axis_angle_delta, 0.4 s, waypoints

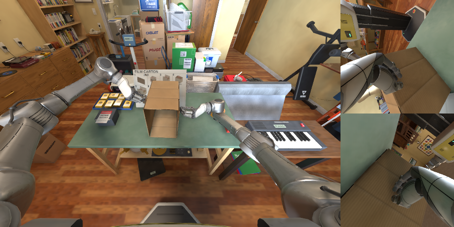R 693 -85 929, 47 88 -8, -88 46 -4, 10, tips 16 38 134, 25 64 135, 7 63 135, -12 64 131. L 680 170 1047, 46 -63 -63, 89 32 33, 10, tips 16 -38 134, 25 -64 136, 6 -63 135, -11 -64 131. Base. Head 0 46. Camera 137 0 1466, 69 0 -72, 0 -100 0

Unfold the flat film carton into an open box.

right position: 0.0 0.0 0.0; gripper: 1.0; thumb: 0.0 0.0 0.0; middle: 0.0 0.0 0.0; ring: 0.0 0.0 0.0
left position: 1.5 1.9 -8.5; rotation: -1.00 0.00 0.00 27.7; gripper: 1.0; thumb: 0.0 0.0 0.0; index: 0.0 0.0 0.0; middle: 0.0 0.0 0.1; ring: 0.0 0.0 0.0
base: 0.0 0.0 0.0
